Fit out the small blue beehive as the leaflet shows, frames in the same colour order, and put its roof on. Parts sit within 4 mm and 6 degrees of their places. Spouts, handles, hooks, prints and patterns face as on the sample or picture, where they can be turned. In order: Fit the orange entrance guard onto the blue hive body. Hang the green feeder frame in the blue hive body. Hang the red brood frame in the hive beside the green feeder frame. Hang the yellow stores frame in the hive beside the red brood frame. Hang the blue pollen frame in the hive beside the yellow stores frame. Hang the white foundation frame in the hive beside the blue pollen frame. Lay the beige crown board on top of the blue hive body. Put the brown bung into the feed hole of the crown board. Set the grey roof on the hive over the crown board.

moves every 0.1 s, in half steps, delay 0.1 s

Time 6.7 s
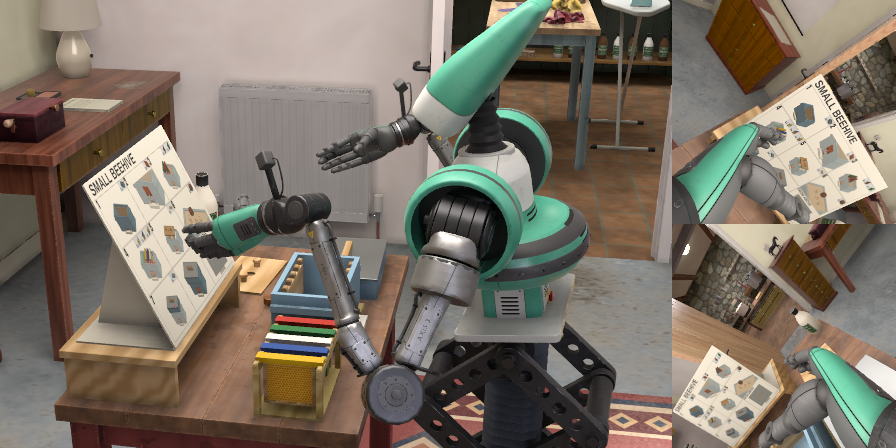C520 R502657776437514423430533563096t515488623i521606624m504606625r487607622l472604602e598708771 L446652662460518590580459543096t515512623i521394624m504394625r487393622l472396602e523703595

hold
B495500501
B483501504
B468503507
B455504509
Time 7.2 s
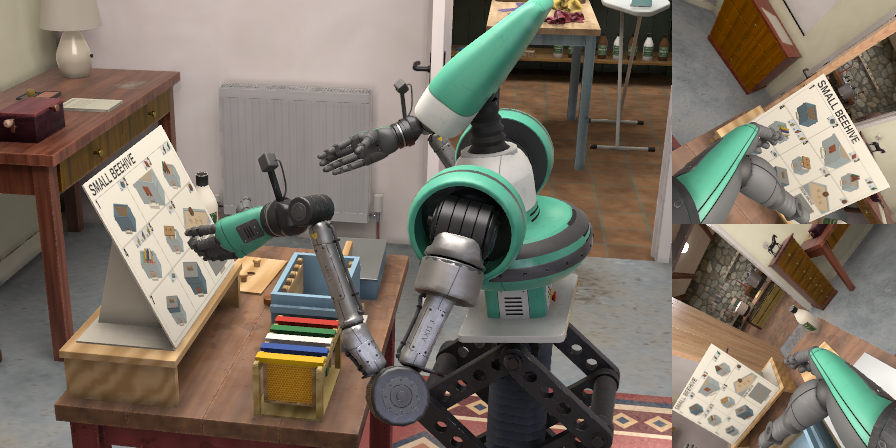C520 R504658775438514423430534563096t515488623i521606624m504606625r487607622l472604602e600708770 L449653660460518590580459544096t515512623i521394624m504394625r487393622l472396602e526703594

B447504511
B447503511
B453503510
B463503508
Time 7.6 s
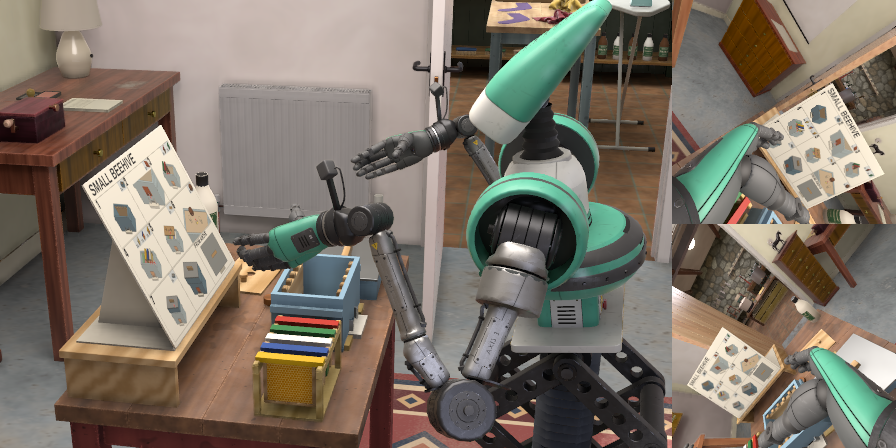C520 R524656763440514421428533561096t515488623i521606624m504606625r487607622l472604602e617708763 L473652647457517589579460546096t515512623i521394624m504394625r487393622l472396602e549703584

B478502505
hold
hold
L490504505
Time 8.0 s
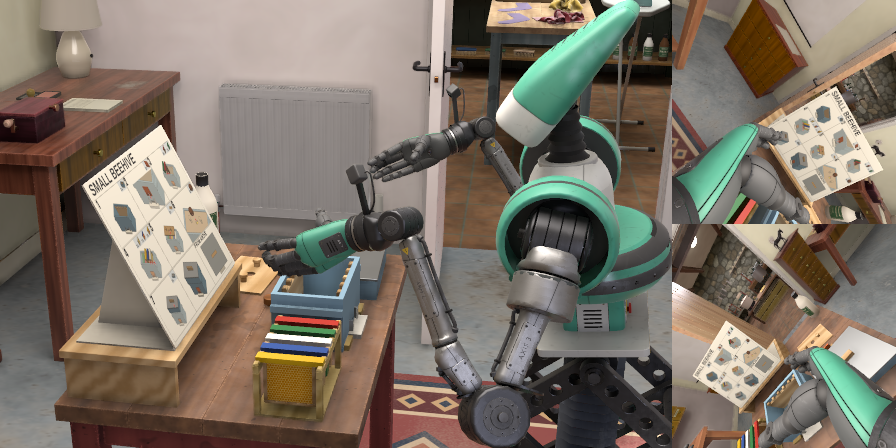C520 R531657759441514420427533560096t515488623i521606624m504606625r487607622l472604602e626708759 L481652642456517588578460547096t515512623i521394624m504394625r487393622l472396602e560703580

hold
hold
hold
hold
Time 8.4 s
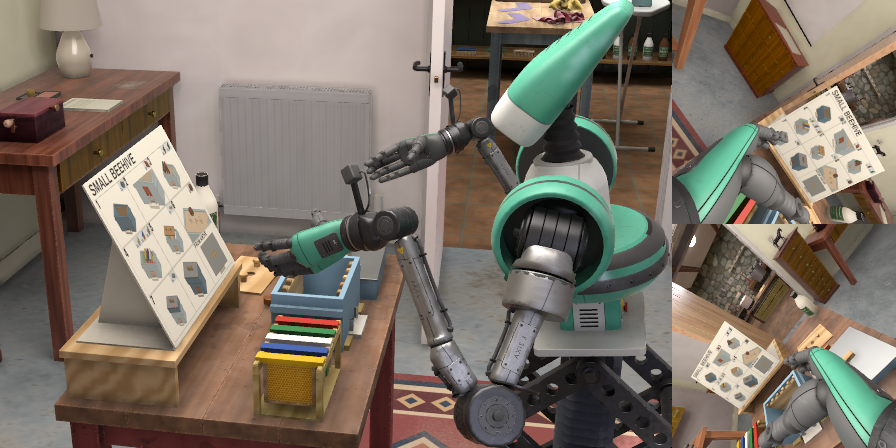C520 R530657760441514420427533560096t515488623i521606624m504606625r487607622l472604602e625708759 L480652643456518588578459547096t515512623i521394624m504394625r487393622l472396602e560703580

hold
hold
hold
hold
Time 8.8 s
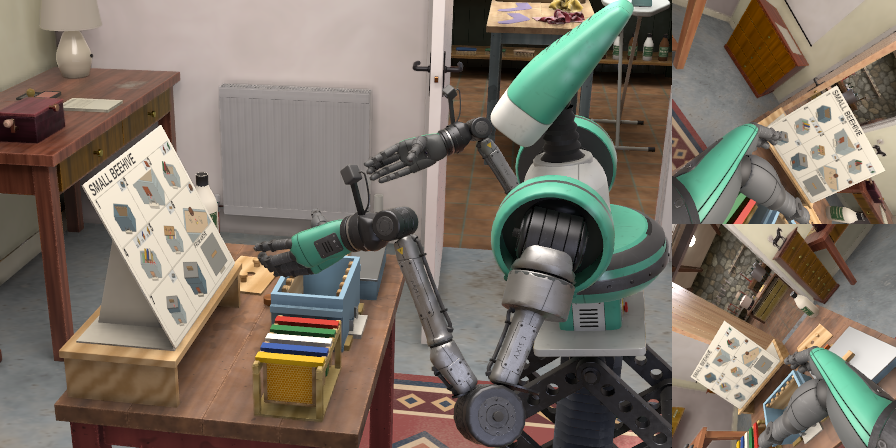C520 R530657760441514420427534560096t515488623i521606624m504606625r487607622l472604602e625708759 L479652643456518588578459547096t515512623i521394624m504394625r487393622l472396602e560703580

Ri498500500m500487500r500495501
Ri496500500m500461491r500472499l501485506
Ri495500500m501443468r501440477l505454502
Rm502453454r502441452l507437478
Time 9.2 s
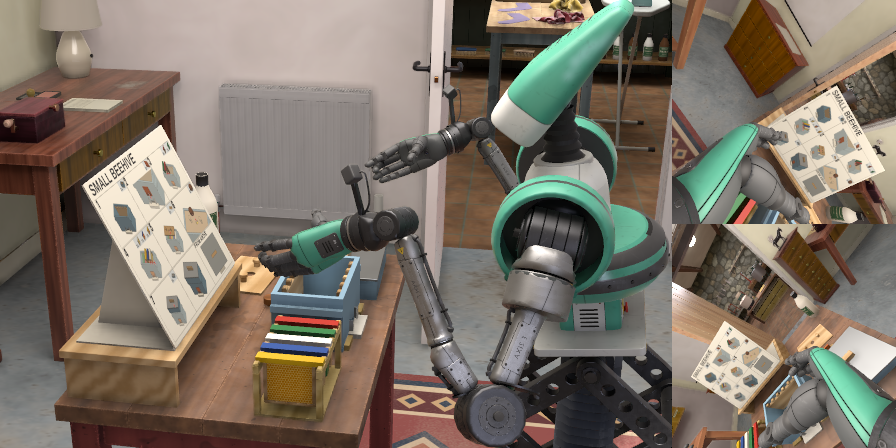C520 R530657760441514420427533560089t515488623i518605624m504579621r487588622l472596606e625708759 L479652643456518588578459547096t515512623i521394624m504394625r487393622l472396602e560703580

Ri498500500m502477459r505466447l506452454
Rr503492467l504481457
Rr500499492
Rr500500498l501500495
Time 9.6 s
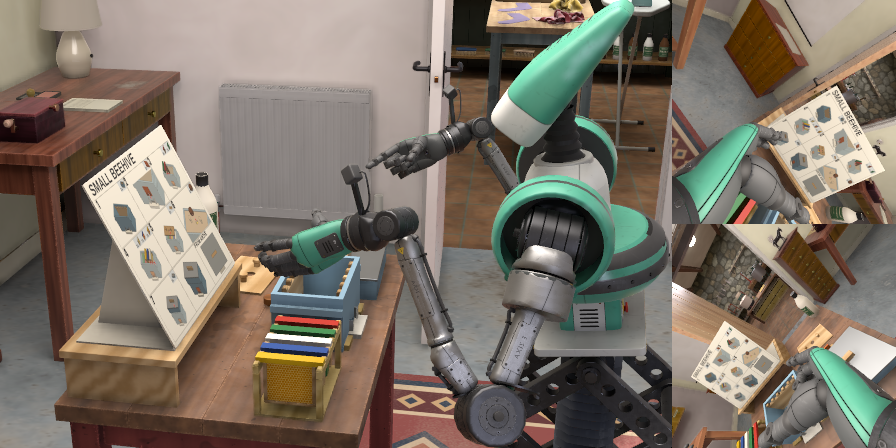C520 R530657760441514420427533560072t515488623i516605624m506544575r491540568l478538564e625708759 L479652643456518588578459547096t515512623i521394624m504394625r487393622l472396602e560703580

Rr499500498l501500498
R499496497499498502500
R495488492493496503500e500496507
R493480486490494505500e503492514
R490472479484492506500e505488518
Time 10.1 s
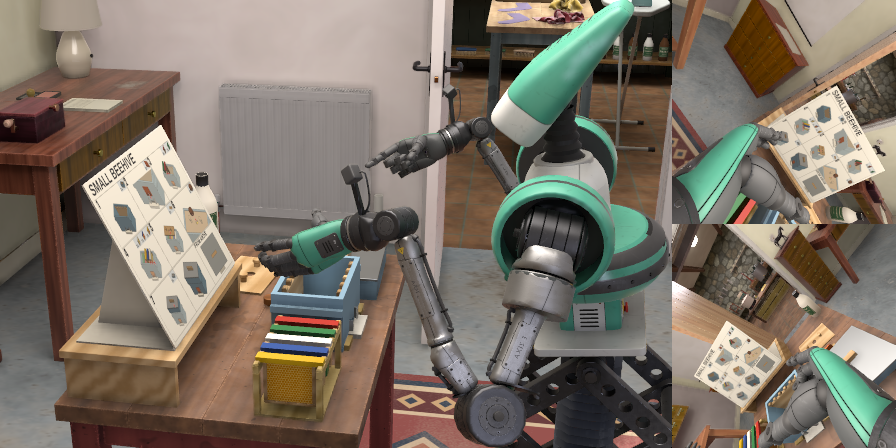C520 R529656759442511419426534558072t515488623i516605624m506544574r490540567l479539560e625708760 L479652643456518588578459547096t515512623i521394624m504394625r487393622l472396602e560703580

R487464475477488509500e505484522
R487456472472484510500e504482527
R486450470466484509500e506478532
R486444470457482508500e506472535
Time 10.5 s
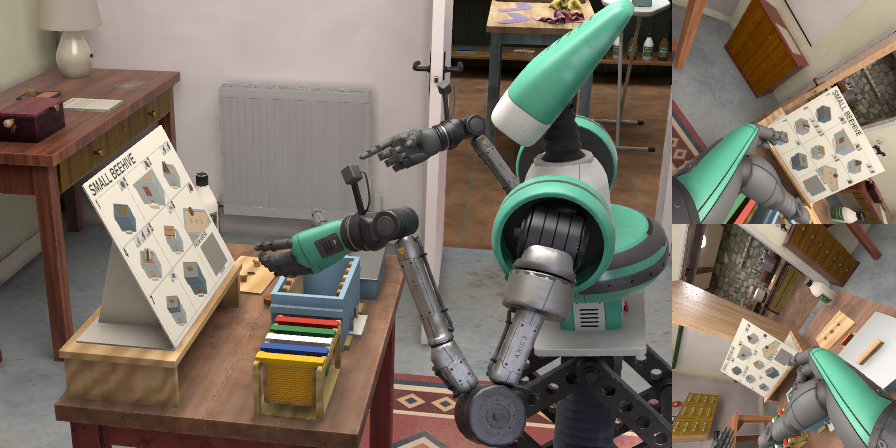C520 R527648753449495414419537545072t515488623i516605624m506544574r490540566l479539560e626704765 L480652643456518588578459547096t515512623i521394624m504394625r487393622l472396602e560703580

R485440476449480505500e507468538
R482438484442482501500e506462542
R478438493434482496500e506458542
R472442506427484488500e505454544
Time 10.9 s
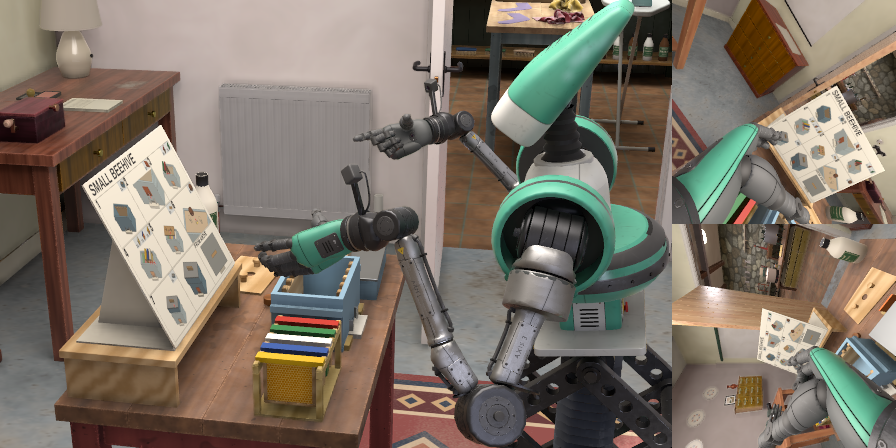C520 R524633748462461416413546518072t515488623i516605624m506544574r490540566l479539560e627697773 L479652643456518588578459547096t515512623i521394624m504394625r487393622l472396602e560703580

R464448522420488484500e505450541
R453456539411490479500e498452537
R445466555403492473500e489458531
R438480570395492471500e483470522
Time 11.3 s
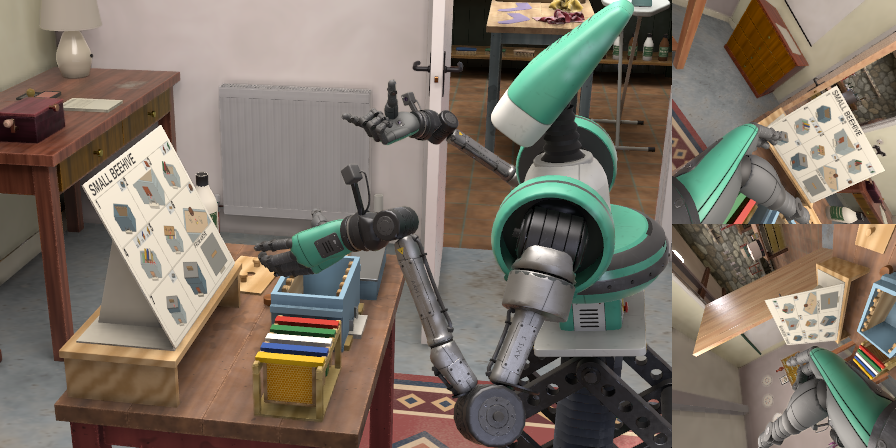C520 R516620754462424448420555477072t515488623i516605624m506544574r490540566l479539560e627687782 L479652643456518588578459547096t515512623i521394624m504394625r487393622l472396602e560703580

R433498578388494471500e476480515
R429522580383496467500
R424552577383496463500
R422578573391502458500
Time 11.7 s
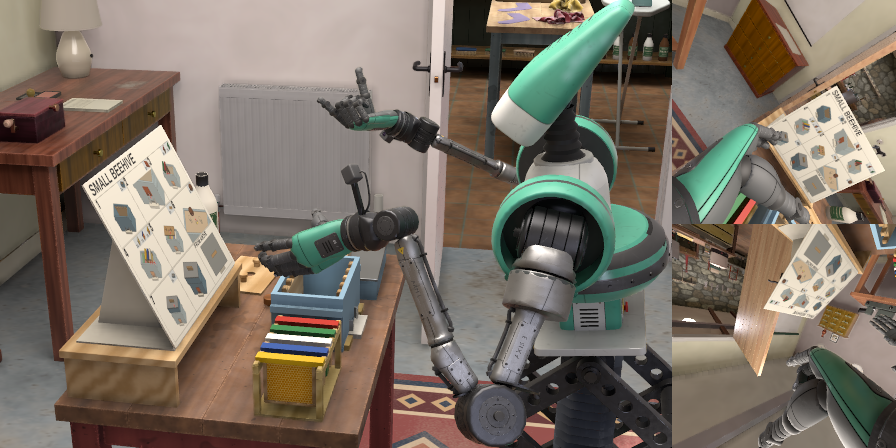C520 R501620772444419514433534434072t515488623i516606624m506544574r490540566l479539560e622682786 L479652643456518588578459547096t515512623i521394624m504394625r487393622l472396602e560702580

R425602568408512455500e463488509
R433618567434522448500e461492506
R443628563462526440500e459488505
R456628557491524432500e458482506
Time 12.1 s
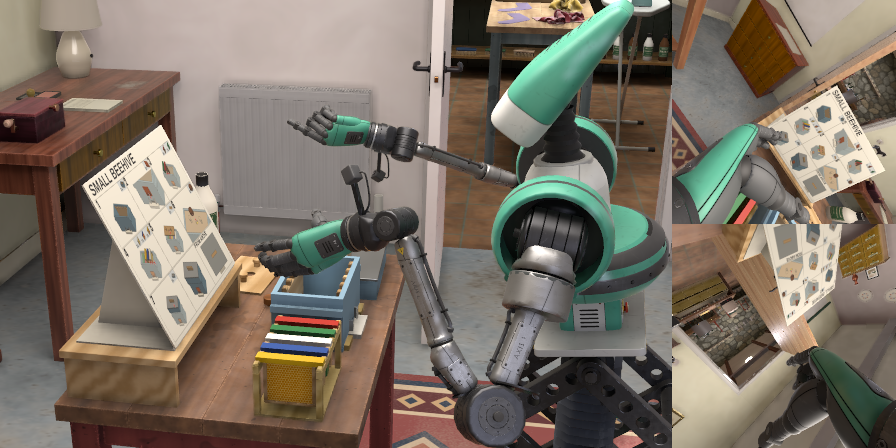C520 R483643789428468561434507426072t515488623i516606624m506544574r490540566l479539560e614680788 L479652643456518588578459547096t515512623i521394624m504394625r487393622l472396602e560703580

R472626544509514427500e459482505
R483618527514500426500e461480506
R495606511515488429500e463478505
R504598498513478432500e466478504
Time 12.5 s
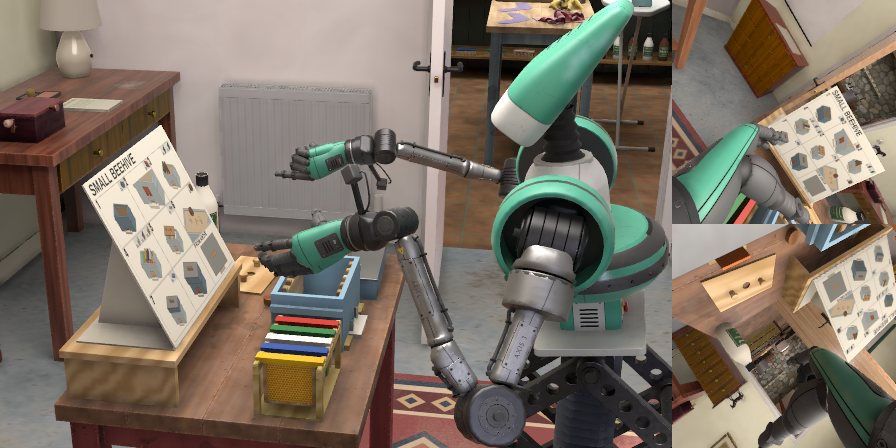C520 R476675799428509569443548433072t515488623i516606624m506544574r490540566l479539560e603676789 L479652643456518588578459547096t515512623i521394624m504394625r487393622l472396602e560703580

R511584486508470436500
R519570479499466442500
R519554474487468454500
R517538470472478465500e472488496
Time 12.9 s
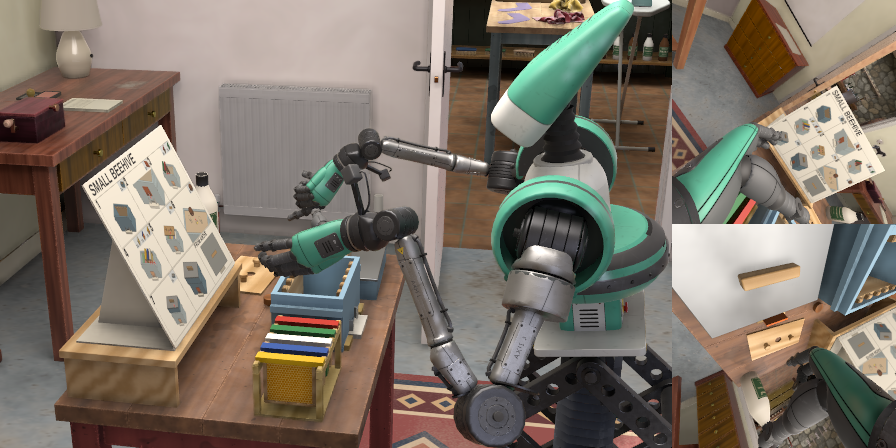C520 R478692796424535555480568429072t515488623i516606624m506544574r490540566l479539560e598672789 L479652643456518588578459547096t515512623i521394624m504394625r487393622l472396602e560703580

R511520469459492476500
R505506470449504484500
R498498473443514489500
R496494476443520492500
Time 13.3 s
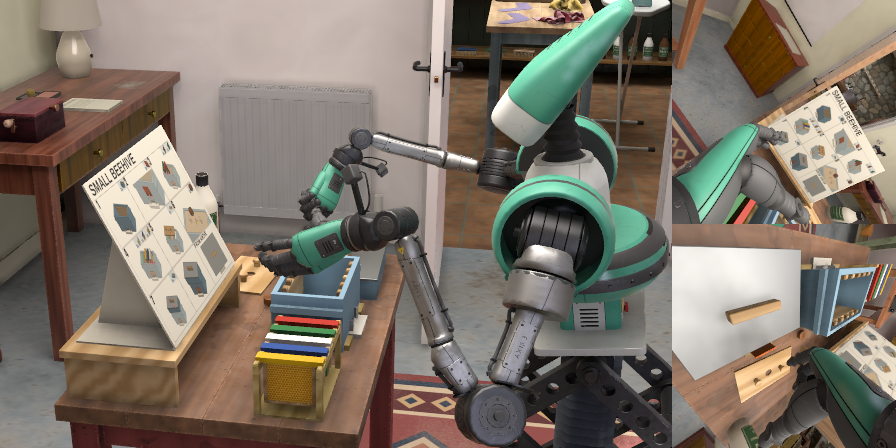C520 R481699789430562534499547412072t515488623i516606624m506544574r490540566l479539560e593671788 L480652643456518588578459547096t515512623i521394624m504394625r487393622l472396602e560702580

R496490481448520493500
R496490483456518495500
R498490489466514497500
R499496494478510498500
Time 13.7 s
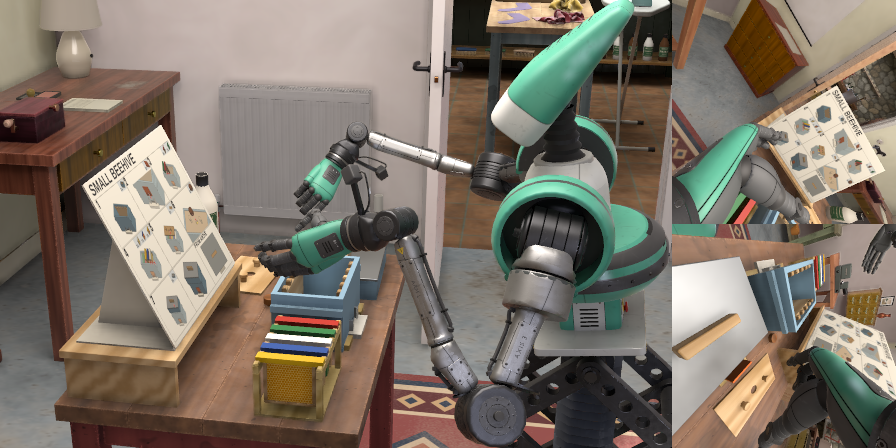C520 R480697783438577514486507401072t515488623i516606624m506544574r490540566l479539560e590674785 L479652643456518588578459547096t515512623i521394624m504394625r487393622l472396602e560702580

R499496497489506498500
hold
R500498500500500500500
hold
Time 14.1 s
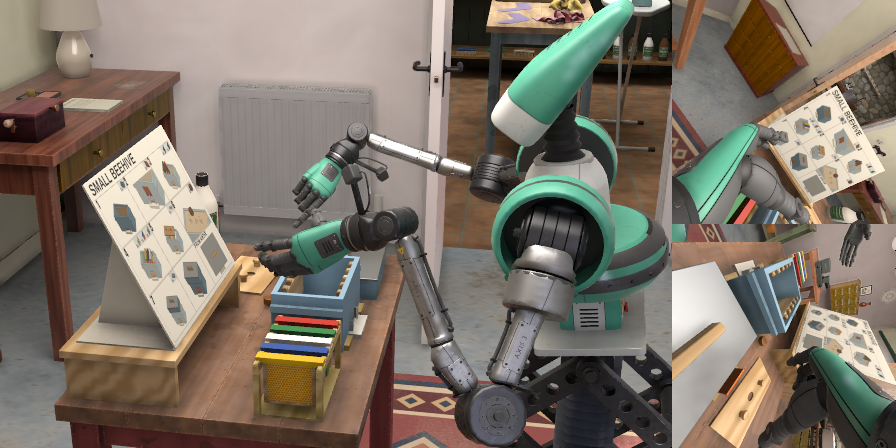C520 R480697783439579511483500402072t515488623i516606624m506544574r490540566l479539560e590675785 L479652643456518588578459547096t515512623i521394624m504394625r487393622l472396602e560702580

hold
R500514500t500505501i500496501 L500500478500494500500
R500530500t500510501i500490501 L496500455500488500500
R501540498t500512501i500489501 L495500430500482500500
R501546498500498500500t500513500i500487500 L494498413500476500500
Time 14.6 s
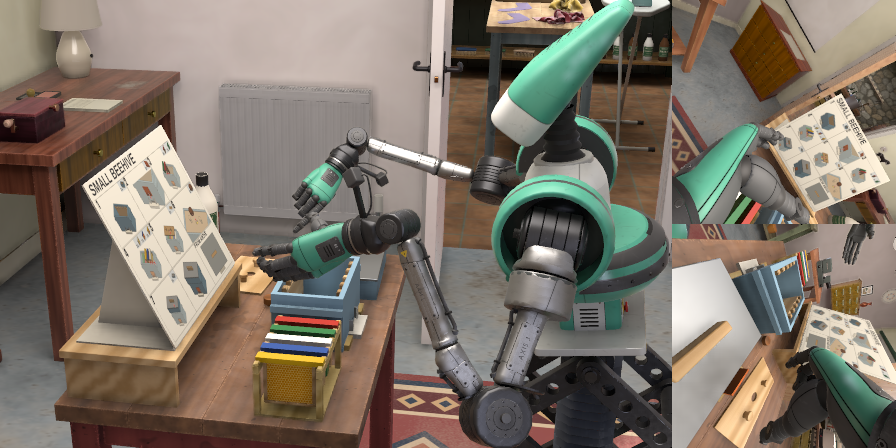C520 R480702783439579511483500402058t515497624i516596625m506544574r490540566l479539560e590676784 L478652634449517584574459553096t515512623i521394624m504394625r487393622l472396602e564703579

R500548500t500505501i500495501l500500499 L497500405500474500500
R500550500t500515500i500484500m500500498r500500498l500500498 L498500404500474500500
R500548500t500502500i500498500m500499500r500500499l500500499 L502498401500472500500e529506492
R500546500t500512500i500489500m500500499r500501499l500500499 L507498400500472500500e529504492
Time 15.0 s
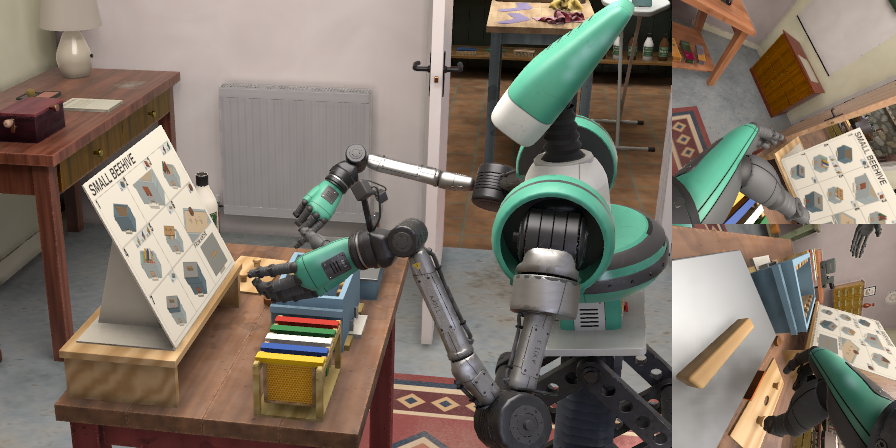C520 R480713783439579510483500401038t515510625i516582626m506544573r490540565l479539559e590680782 L478652612433517573562459567096t515512623i521394624m504394625r487393622l472396602e570705578

R501536498t500497500i500505500m500500501r500500501l500500501 L513500402500472500500e530506498
R501524498 L517500404500472500500
R502512501r500500501 L521498404499472502500
R502506501 L526498405499472502500
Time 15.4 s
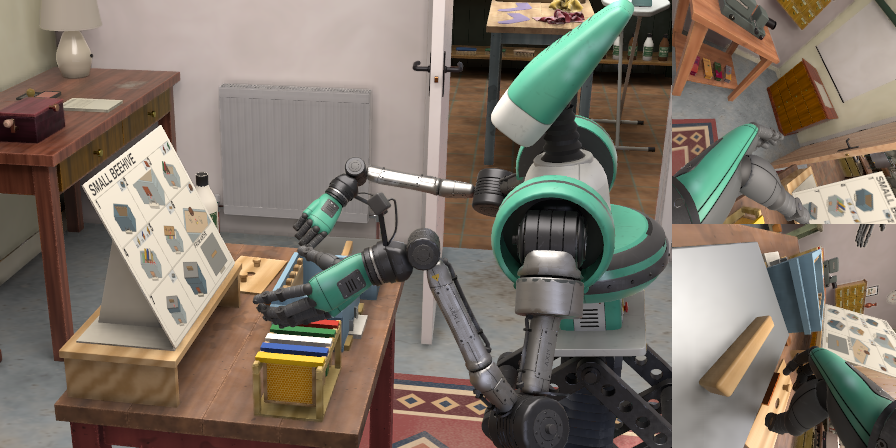C520 R480719782439579510483500401042t515508625i516587626m506544574r490540566l478539560e590682781 L481652590420517558547459578096t515512623i521394624m504394625r487393622l472396602e576707578

L532500406500472500500
L537500410500472500500e523504501
L537498412500474500500e522502500
L536498421500476500500e518502502
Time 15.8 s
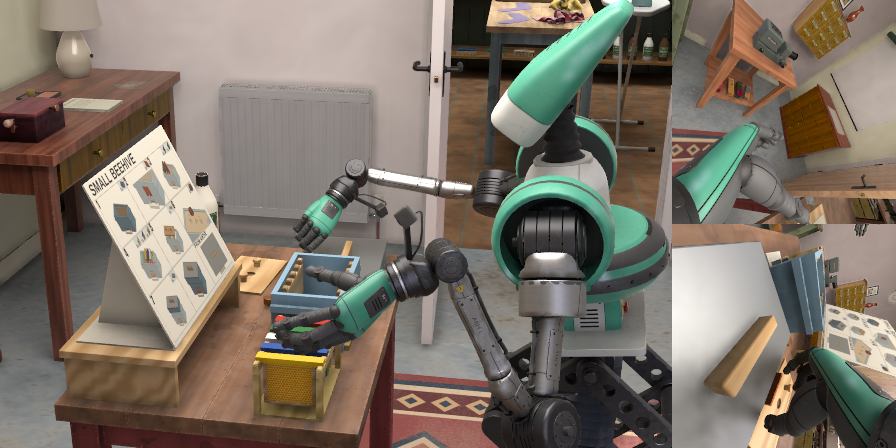C520 R480719782439579510483500401043t515507625i516587626m506544574r490540566l478539560e591682781 L487652572411517542533459585096t515512623i521394624m504394625r487393622l472396602e580708579

L529498440500482500500
L519500460500486500500
L509500479
hold
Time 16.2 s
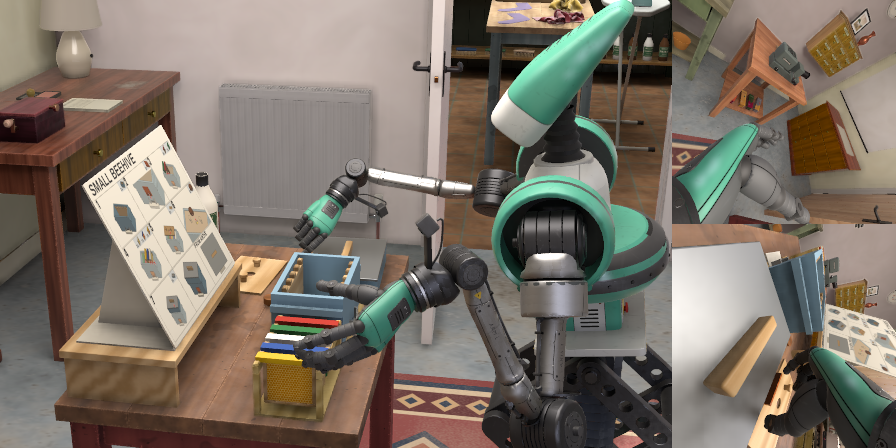C520 R480719782439579510483500401043t515507625i516587626m506544574r490540566l478539560e591682781 L493652559407517531522459589096t515512623i521394624m504394625r487393622l472396602e583708580

hold
hold
R496504495
R492510490
R494516491500498500500
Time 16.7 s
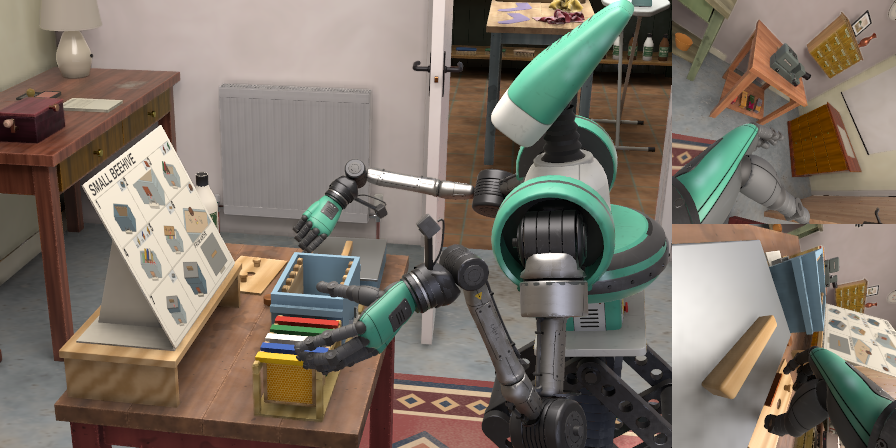C520 R480720782439579510483500401043t515507625i516587626m506544574r490540566l478539560e590682781 L493652559407517531522459589096t515512623i521394624m504394625r487393622l472396602e583708580

R499520497
hold
R502504501
hold
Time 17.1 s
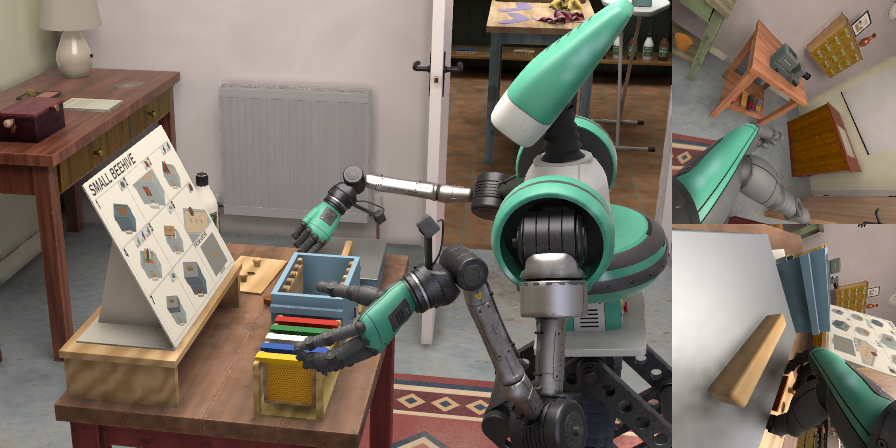C520 R479723781439579510484500401043t515507625i516587626m506544574r490540566l478539560e589683780 L493652559407517531522459589096t515512623i521394624m504394625r487393622l472396602e583708580

hold
Rt500503500i500496500
hold
Ri500496500
Rt500502500i500496500
Rt500502500i500496500
Ri500496500
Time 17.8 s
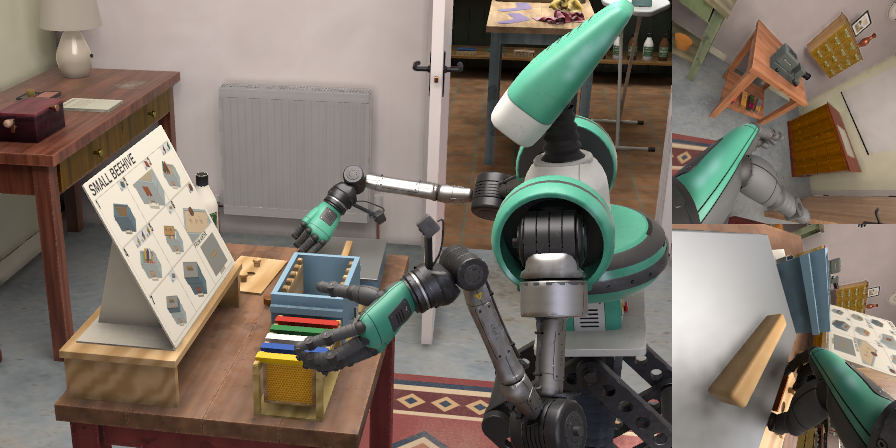C520 R479723781439579510484500401038t515510625i516582626m506544574r490540566l478539560e589683780 L493652559407517531522459589096t515512623i521394624m504394625r487393622l472396602e583708580

Rt500503500i500495500
Ri500495500
Rt500499500i500499500
Rt500504499i500496499m500500499r500500499l501500499
Rt500509499i500492499m500500497r500500497l501500497
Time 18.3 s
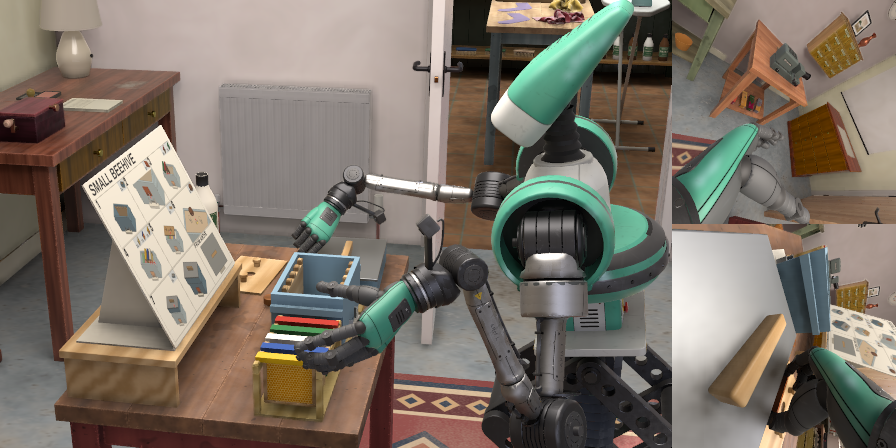C520 R479723781439579510484500401035t515510625i515578626m506544574r490540566l478539560e589683780 L493652559407517531522459589096t515512623i521394624m504394625r487393622l472396602e583708580

Rt501512499i501489499
R500486500i501490499m500500497r500500497
R500464500t500513499i501488498m500500497r500500497l501501497
R500442500i501488498m500500497
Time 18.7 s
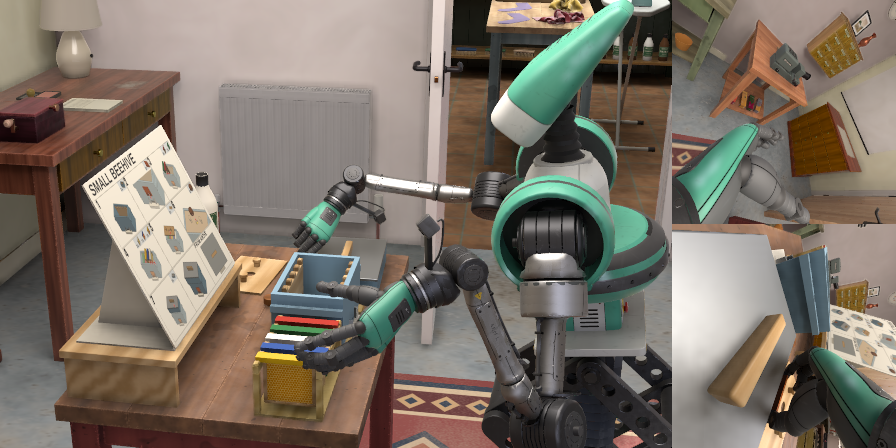C520 R479722781439579510484500401032t515513624i515576625m506544571r490540563l479539557e589683780 L492652559407517531522459589096t515512623i521394624m504394625r487393622l472396602e583708580

R500426500t501512499i501488498m500500497r500500497
R504428498t500508499i500492499m500500497r500500497l500500498
R508440495t500498501i499504502m500500506r500500505l500499505
R507468497t499500501i498502502
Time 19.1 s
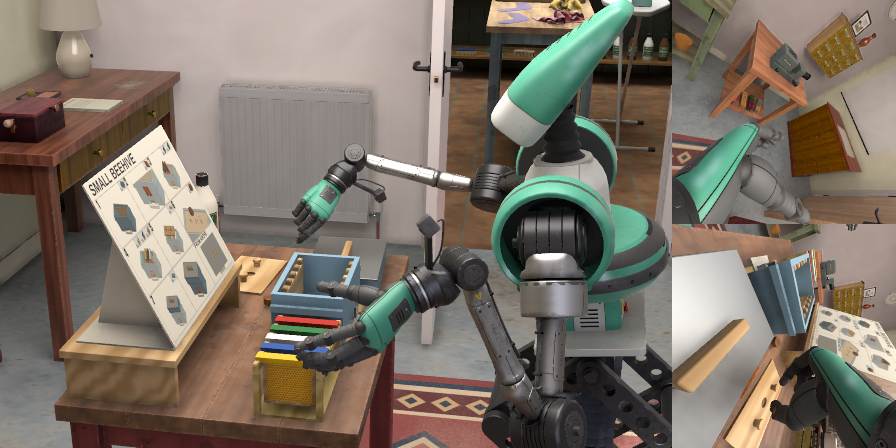C520 R480708781439579510484500401012t516526623i516562623m506544567r490540560l479540554e590679783 L493652559407517531522459589096t515512623i521394624m504394625r487393622l472396602e583708580

R503488499t499501501i499501502
Rt500504500i500496500
Rt500505500i501494500
Rt500505500i501494500
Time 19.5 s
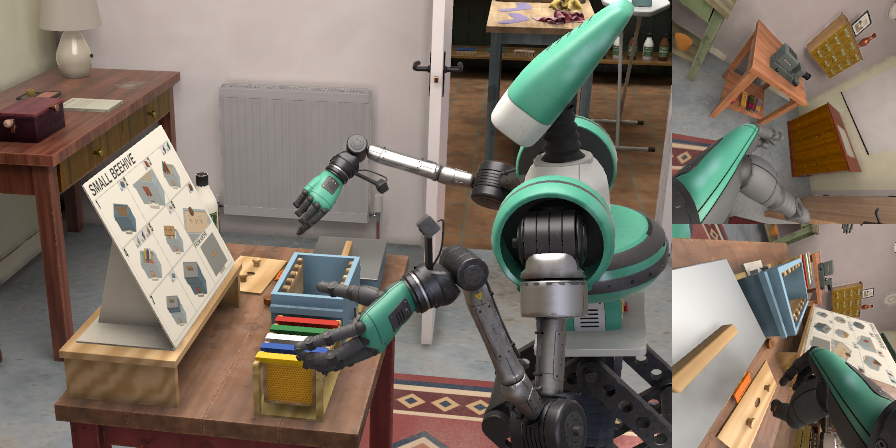C520 R480704781439579510484500401011t515528624i515564626m506544574r490540566l479539559e590678784 L493652559407517531522459589096t515512623i521394624m504394625r487393622l472396602e583708580

Rt500504500i501495500
Rt500504500i501494500
Rt500504500i500494500
Rt500504500i500495500
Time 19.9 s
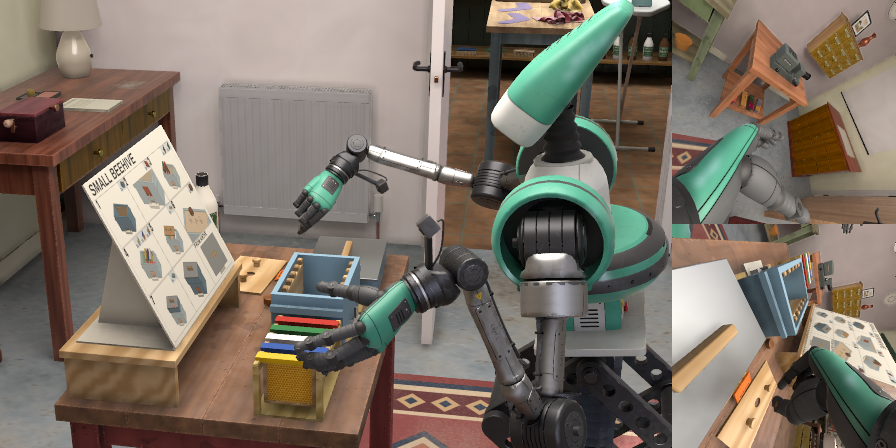C520 R480704781439579510484500401003t515533624i516557626m506544574r490540566l479539559e590678784 L493652559407517531522459589096t515512623i521394624m504394625r487393622l472396602e583708580

Rt500504500i500495499
R500500500498504499500t500496500i499509499
R498500499494512498500t500489500i498519501
R498500499489520498500t500484500i499521500
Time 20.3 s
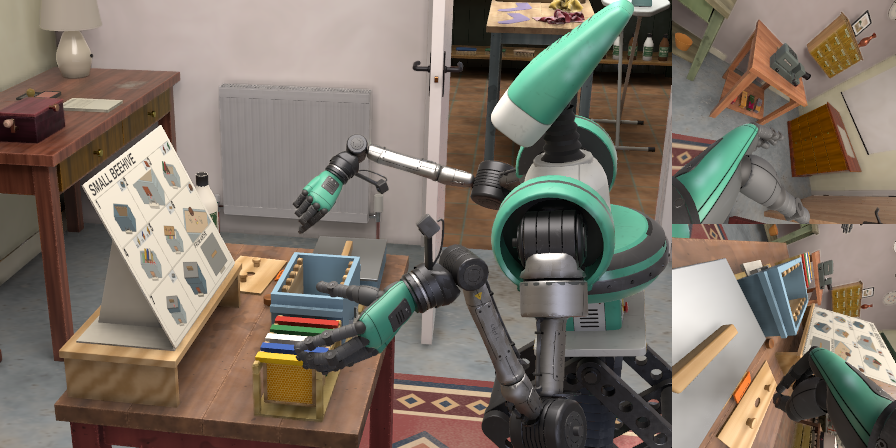C520 R480704781440579510483499401000t515536624i516552625m506544574r490540566l479539559e590678784 L493652559407517531522459589096t515512623i521394624m504394625r487393622l472396602e583708580

R497500498485528497500t500482500i500519500
R497500498483532496500t500482500i500517499
R496500500483532496500t500485500i500514500
R496502500483534496500t500490500
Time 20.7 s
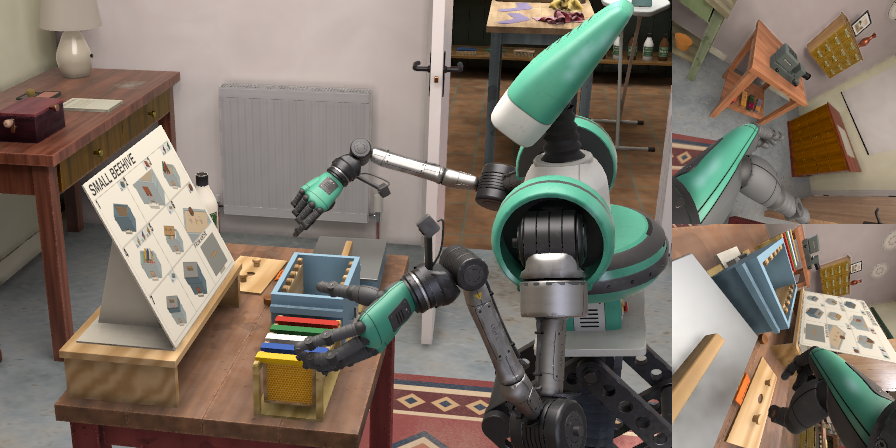C520 R480704780444582513464490407030t515516625i515578626m506544574r490540566l479539559e593680784 L493652559407517531522459589096t515512623i521394624m504394625r487393622l472396602e583708580

R494502498482534498500i500504500
R497500498482534498500
R497500498482534495500
R496500500482534495500
